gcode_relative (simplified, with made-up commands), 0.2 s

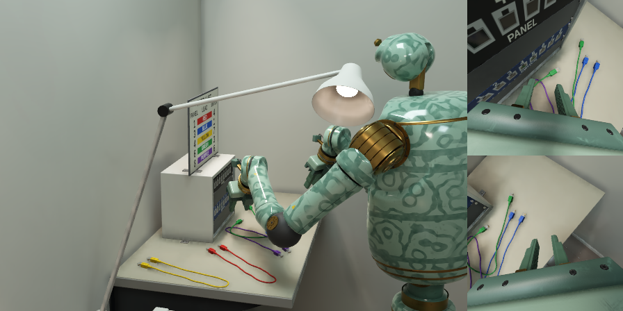R 476 -175 943, 50 -14 -85, -26 -97 0, 26. L 593 79 902, 53 -35 -78, -56 -83 -1, 41. Base. Camera -507 1544 1534, 59 -77 -24, -79 -61 0

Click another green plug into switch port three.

T1 G91 G1 X-19.1 Y-4.5 Z8.1 A0.0 B0.8 C3.6 S25.7
T2 G91 G1 X10.7 Y-24.5 Z-9.5 A-0.8 B-1.2 C-2.6 S40.6
